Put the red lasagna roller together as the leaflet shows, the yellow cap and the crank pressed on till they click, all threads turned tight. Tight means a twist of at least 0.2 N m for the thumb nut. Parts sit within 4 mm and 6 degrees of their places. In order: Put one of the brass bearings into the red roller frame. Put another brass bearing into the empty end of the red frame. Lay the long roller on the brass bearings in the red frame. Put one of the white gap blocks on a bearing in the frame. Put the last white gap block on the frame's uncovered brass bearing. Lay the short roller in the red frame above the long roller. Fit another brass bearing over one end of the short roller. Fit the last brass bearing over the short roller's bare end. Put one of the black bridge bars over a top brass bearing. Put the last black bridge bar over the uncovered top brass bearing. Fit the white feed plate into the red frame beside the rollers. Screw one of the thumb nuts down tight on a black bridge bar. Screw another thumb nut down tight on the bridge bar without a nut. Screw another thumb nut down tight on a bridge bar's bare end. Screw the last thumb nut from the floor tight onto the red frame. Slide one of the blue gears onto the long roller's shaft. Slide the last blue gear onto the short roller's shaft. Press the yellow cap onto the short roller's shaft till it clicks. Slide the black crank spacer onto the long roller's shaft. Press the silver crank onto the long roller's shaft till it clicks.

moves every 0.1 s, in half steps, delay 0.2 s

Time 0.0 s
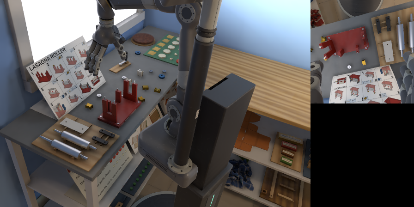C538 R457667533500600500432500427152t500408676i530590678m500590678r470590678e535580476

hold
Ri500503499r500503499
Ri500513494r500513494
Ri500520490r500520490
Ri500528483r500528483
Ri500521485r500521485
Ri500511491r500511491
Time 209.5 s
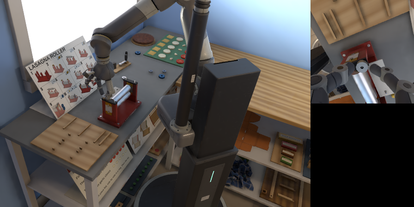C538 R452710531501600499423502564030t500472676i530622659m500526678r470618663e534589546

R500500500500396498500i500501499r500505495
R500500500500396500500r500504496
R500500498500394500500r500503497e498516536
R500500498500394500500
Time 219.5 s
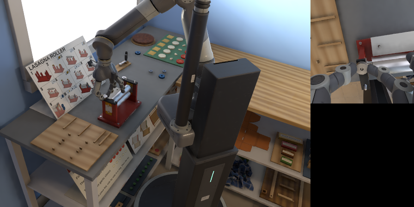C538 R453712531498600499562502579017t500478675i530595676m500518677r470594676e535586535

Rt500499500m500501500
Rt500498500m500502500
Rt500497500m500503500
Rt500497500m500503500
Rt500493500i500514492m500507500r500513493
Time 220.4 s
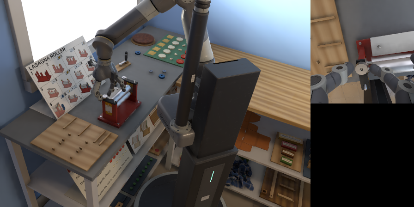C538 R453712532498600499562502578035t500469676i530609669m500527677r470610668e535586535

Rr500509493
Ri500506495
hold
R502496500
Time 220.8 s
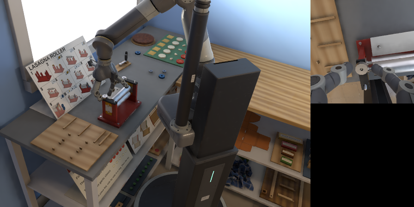C538 R453712531498600499562502578037t500469676i530623658m500529678r470624657e535586535

R503478503
R507460514500496500500
R522456550500488498500
R539462586500482498500
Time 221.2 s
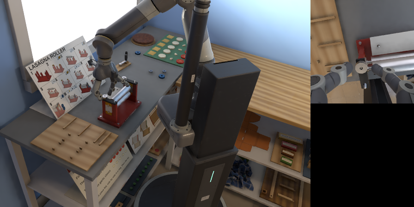C538 R453707533498600499561502579037t500469676i530624657m500529678r470624657e538584533

R549472607500478500500
R554480612500476500500
R555488616500476498500
R553498616500474498500
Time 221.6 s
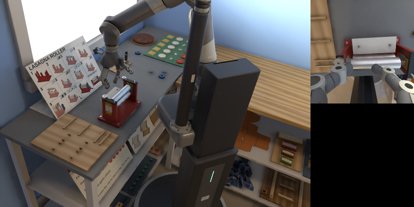C538 R463700555498600499547502588037t500469676i530625657m500529678r470624657e547582531

R552506618502474498500
R553514616502476498500
R552528611502476498500e503512554
R550542609502476498500
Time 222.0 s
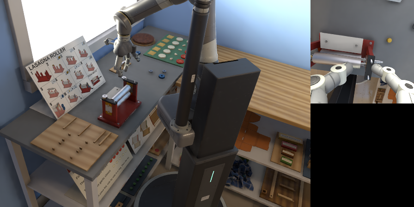C538 R475701581499600499529502596037t500469676i530625657m500529678r470624657e549583537

R549550607502476500500
R547552604502476500500
R549552605502476498500
R549552607502476500500
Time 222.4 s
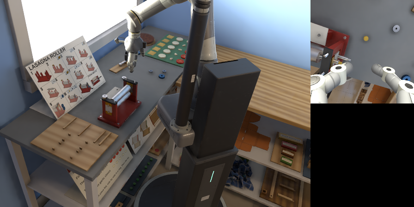C538 R485710602499600499513501599037t500469676i530625657m500529678r470624657e549587552

R549554607502476500500
R549552607502476500500
R547552606502476500500
R547552604504476499500
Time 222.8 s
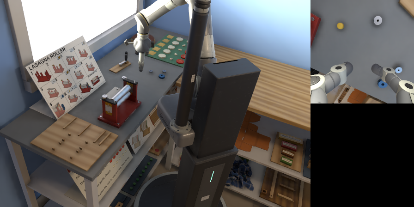C538 R496722626500600498494502600037t500469676i530625657m500529678r470624657e551596570

R546550600504478499500
R540548588502480500500
R528544561502486500500e517544547
R512538529504494501500
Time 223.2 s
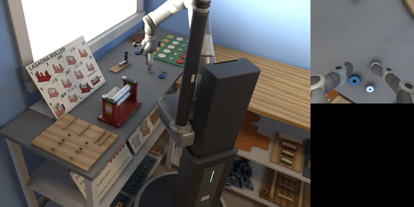C538 R506734648500600499476501597037t500469676i530625657m500529678r470624657e553608585

R500522508504498501500
hold
hold
R500498500
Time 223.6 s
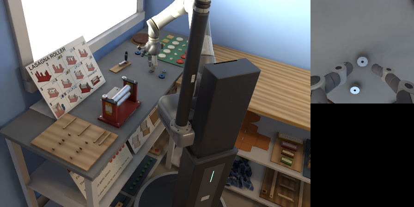C538 R509741655500600500471500596037t500469676i530625657m500529678r470624657e555613589

R500500500
R500514500
R500528500
R498530500
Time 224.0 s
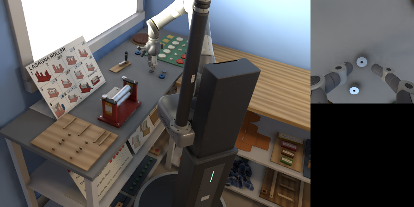C538 R509742655500600500471500596037t500469676i530625657m500529678r470624657e554613590

R498524500
R500512498
hold
R502500500
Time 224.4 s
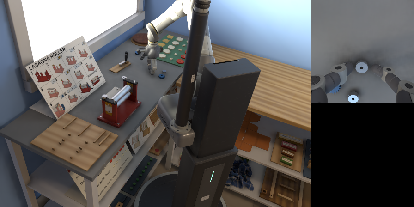C538 R509747654500600500471500596037t500469676i530625657m500529678r470624657e553615592

hold
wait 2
R498500500t500505500m500494500
hold
Rt500505500m500494500
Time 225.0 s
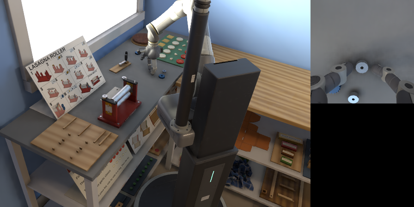C538 R509747655500600500471500596037t500469676i530625657m500529678r470624657e553615592

Rt500505500m500494500
Rt500505500m500494500
Rt500505500m500494500
Rt500503499i500499501m500494498
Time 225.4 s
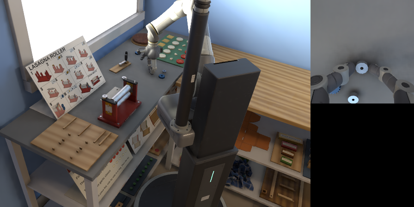C538 R509747655500600500471500596024t500475676i530625657m500522679r470624657e553615592

Rt500508497i500495505m500486494r500496503
Rt500513495i500493506m500478490r500492506
Rt500514495i500493506r500493506
Rt500515494i500492506m500478491r500492506
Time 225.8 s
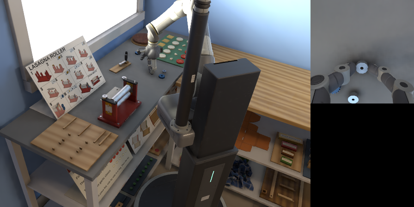C538 R509747654500600500471500596020t500476676i530621660m500519678r470620661e553615592

Ri500492506r500492506
Ri500492506r500492506
R500496500t500514495i500492505r500492505
R498482498i500492505r500492505
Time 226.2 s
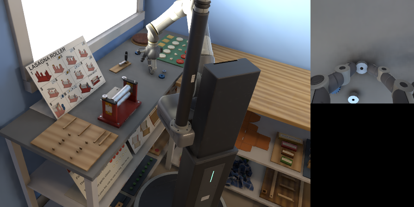C538 R509747655500600500471500596019t500477675i530613667m500519678r470612667e553616592

R497466495500496500500
R493462484500480500500i500494503r500494503
R488464471500462500500
R481458455500442500500i500496502r500496502
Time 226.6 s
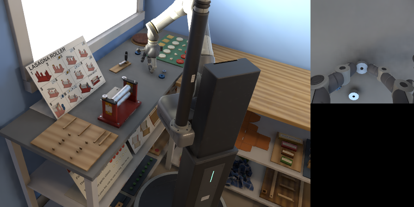C538 R508742654500600501468499595019t500477675i530604672m500519678r470604672e554612589

R474450441498424500500i500495502r500496502
R472444433498414498500
R470444430498410498500
R470442428498410500500i500498501r500497501e521466461
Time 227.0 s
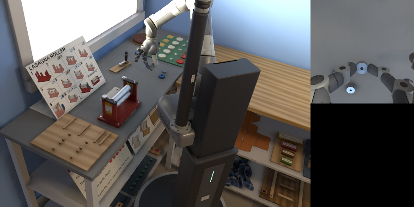C538 R503732643500600501426499568019t500477675i530598675m500519678r470598675e557604581

R468442428498410500500e522468462
R470442428498408500500
R466442427498408500500
R468440428498410500500
